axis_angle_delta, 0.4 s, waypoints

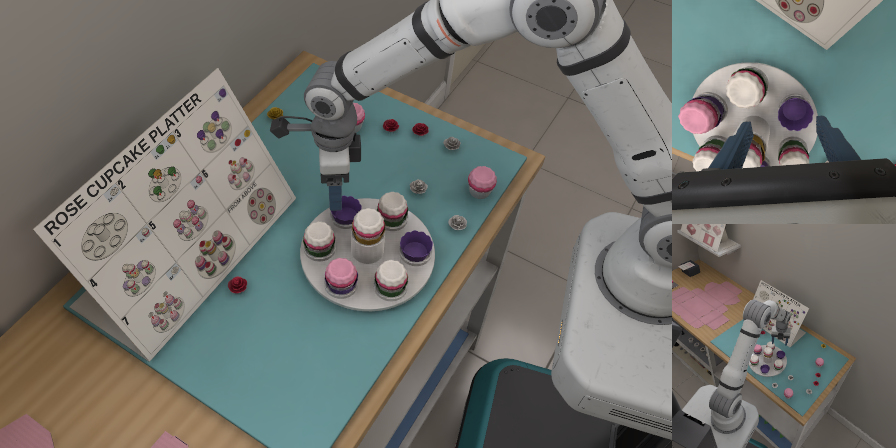R 598 -19 138, -1 0 -100, 36 -93 0, 71. Camera 325 736 1096, 20 -56 -80, -95 -32 -1

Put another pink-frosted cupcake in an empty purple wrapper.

position: 3.2 -16.2 -1.9; rotation: -0.04 0.02 -1.00 6.2
